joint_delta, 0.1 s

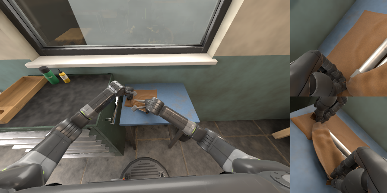R joints 32 19 -53 108 8 -87 51, 442 -42 18, 0 0 -100, 100 9 0, 0, tips 15 37 125, 23 50 126, 4 50 126, -13 47 122, -28 49 109. L joints 46 22 -52 82 33 -64 23, 565 82 17, 0 0 -100, -93 38 0, 0, tips 15 -38 125, 21 -50 125, 4 -48 126, -13 -47 122, -27 -49 109. Torso joints 362. Base. Head -3 49. Camera 73 -4 599, 65 -3 -76, -5 -100 0

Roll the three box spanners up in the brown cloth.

R513498511506514483493500t502522492i497488495m501493497r500500500l500500500 L500500500500499500500500t502479492i500511495m500507497r500500500l500500500 B500500500
